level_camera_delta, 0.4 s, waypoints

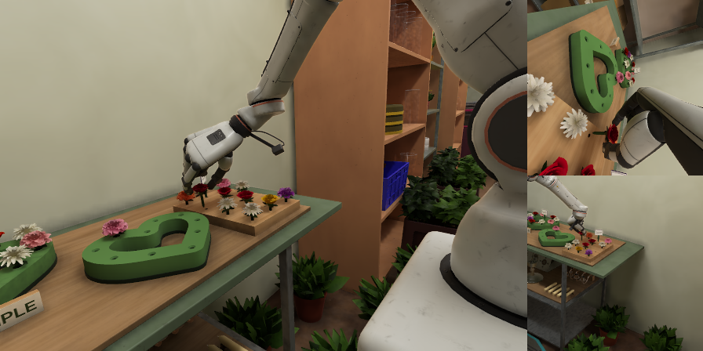R -186 210 772, -39 79 48, -78 0 -63, 24, tips 21 34 176, 22 98 178, 9 62 95, -14 58 85, -30 58 77. Base. Camera 318, -1 24 97, 100 6 0

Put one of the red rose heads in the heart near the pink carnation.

R436477437500484500484t501512498i501490498m500501495r499501495l500501496 B500500500
